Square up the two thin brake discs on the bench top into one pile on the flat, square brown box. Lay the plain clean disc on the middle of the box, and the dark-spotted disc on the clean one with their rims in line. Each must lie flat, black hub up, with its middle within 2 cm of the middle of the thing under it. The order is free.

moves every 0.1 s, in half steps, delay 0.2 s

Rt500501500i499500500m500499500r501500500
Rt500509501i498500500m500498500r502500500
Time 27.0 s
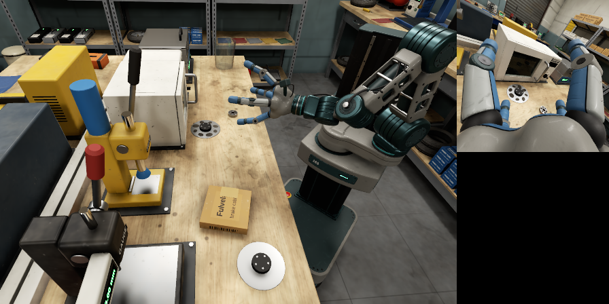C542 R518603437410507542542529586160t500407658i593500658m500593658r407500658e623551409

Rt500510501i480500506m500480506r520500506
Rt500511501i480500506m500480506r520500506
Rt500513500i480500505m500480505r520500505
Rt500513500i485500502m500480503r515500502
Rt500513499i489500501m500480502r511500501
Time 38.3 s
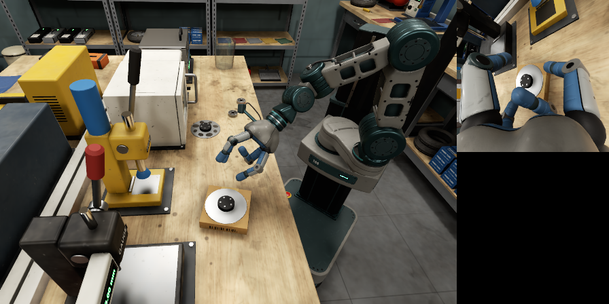C542 R510627387432560458554580527021t500436658i541500659m500476599r459500659e610549407

R485504609504522496500e479500499
R479506606504522496500e467500502
R475508605501524496500e459500504
R472510605503524497500e453500510
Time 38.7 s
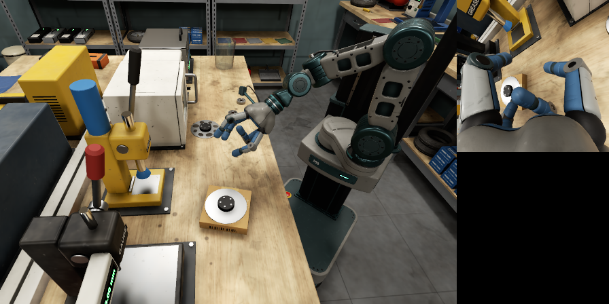C542 R507628410428563471560577520021t500436658i541500658m500476599r459500658e607549407

R471512603504524496500e448500513
R466514602504522496500e445500521
R465514601503520497500e442502530
R464516596503520497500e445504536
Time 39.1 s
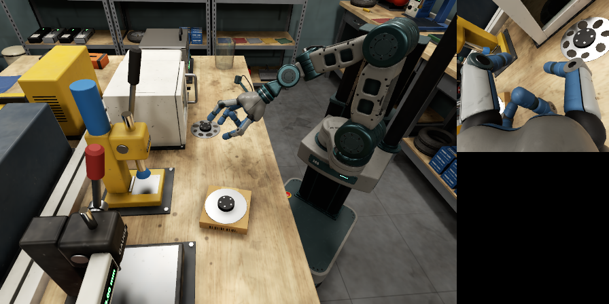C542 R501630432426566485565575511021t500436658i541500658m500476599r459500658e596549410

R465514589503518497500
R468512575503514500500
R475510562503510500500
R482508544501506499500
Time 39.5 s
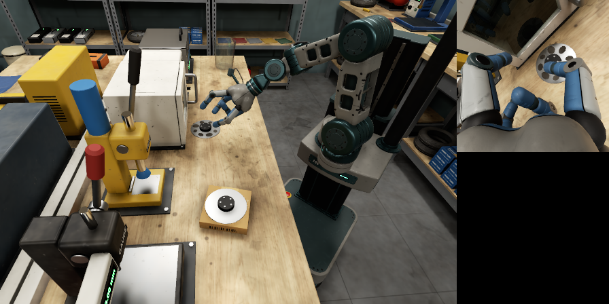C542 R493633452426567495567574504021t500436658i541500658m500476599r459500658e585550418

R487506530501504499500
R493502516
hold
hold
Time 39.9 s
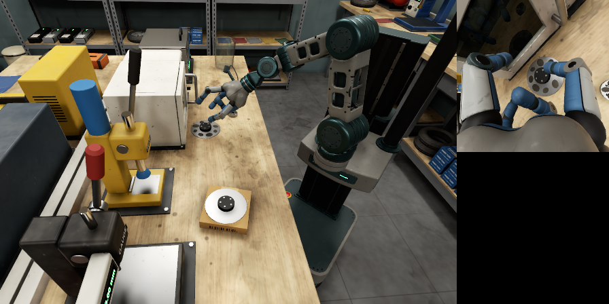C542 R490634459427568498568573502021t500436658i541500658m500476599r459500658e581551422

hold
hold
R493516499
R484534499
R479550499
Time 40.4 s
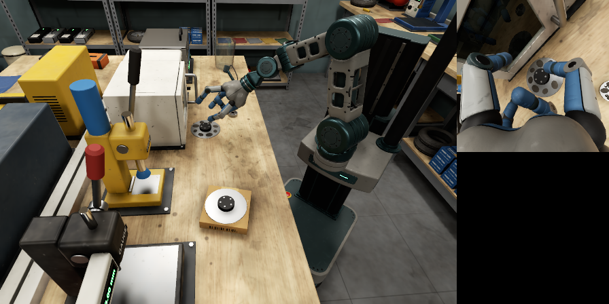C542 R490635459427568498568573502021t500436658i541500658m500476599r459500658e580551423

R482554499
R487550499
R492540500
R497526500
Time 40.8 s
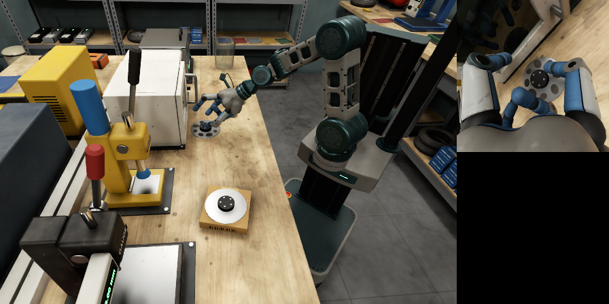C542 R486645459427568498568573502021t500436658i541500658m500476599r459500658e574554429

R500516500
hold
hold
hold
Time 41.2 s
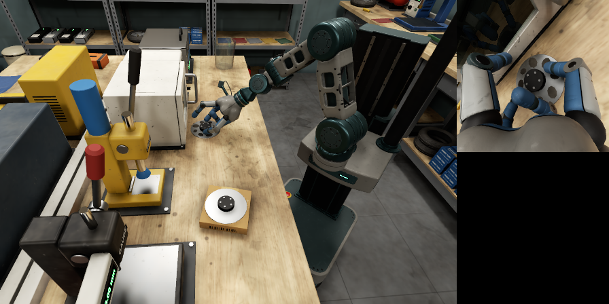C542 R486650459427568498568573502021t500436658i541500658m500476599r459500658e572556431

Ri493500502r507500502
hold
Ri492500502r509500501
Ri489500500r511500499
Ri488500499r512500498
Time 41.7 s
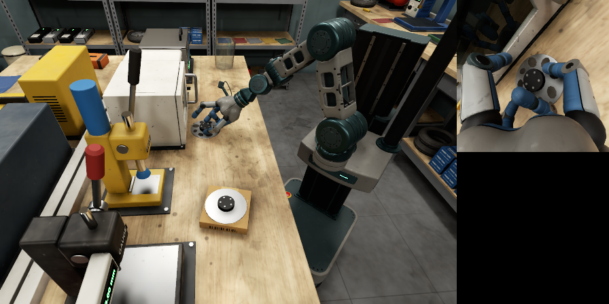C542 R486650459427568498568573502021t500436658i536500659m500476599r465500660e572556431

Ri487500498r512500498
Ri486500496r513500497
Rr514500497
Rr514500496
